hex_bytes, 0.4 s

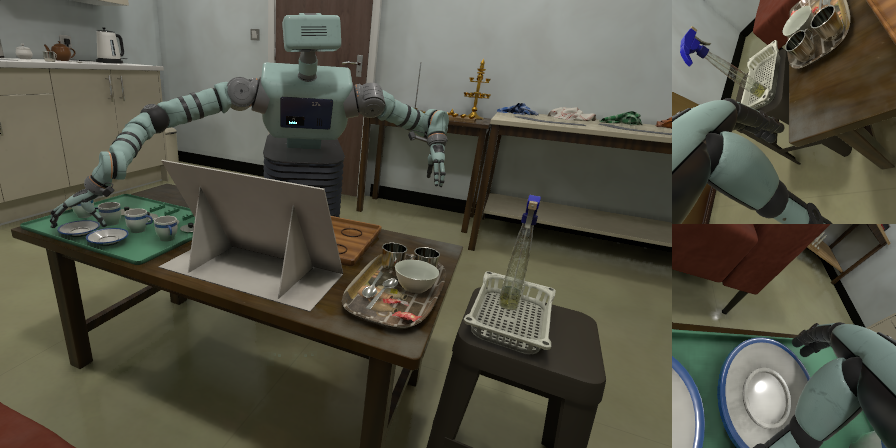R -702 471 1085, -4 100 -1, -96 -4 -28, 81, tips 13 -23 96, 18 101 97, 3 102 98. L 345 332 1325, 0 100 0, -10 0 100, 81, tips 13 11 103, 18 -89 104, 3 -89 105. Base. Camera 497, 2 36 93, 100 -6 0

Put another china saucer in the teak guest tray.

8017FF88180080080000080180E8078007F38077FF7F0813800800800800800800000800800800800800800800800800800800800
